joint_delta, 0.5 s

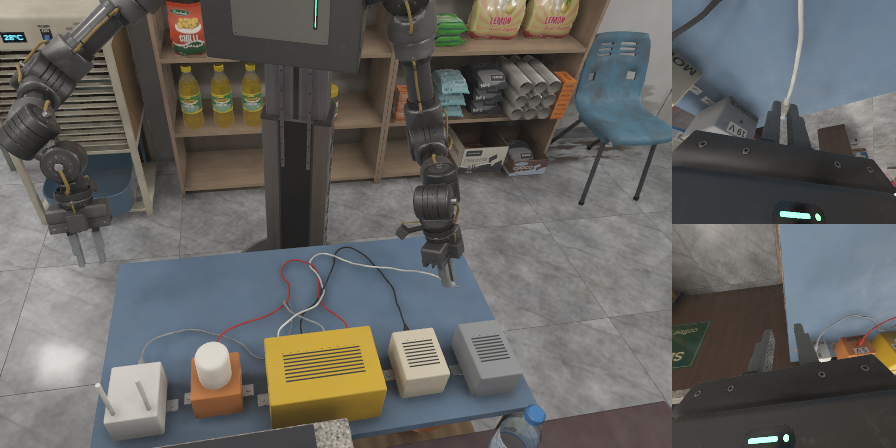R joints 39 42 -40 93 -74 -36 87, 557 -316 139, 34 16 -93, -43 91 0, 28. L joints -3 16 9 107 -20 -94 77, 423 443 73, 17 33 -93, -90 44 0, 10. Torso joints 856. Base. Camera 1202 229 937, -73 -5 -69, -12 99 6

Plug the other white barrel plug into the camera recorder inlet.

R502499500501497499503500 L588385801412218625061490 T499 B500500500
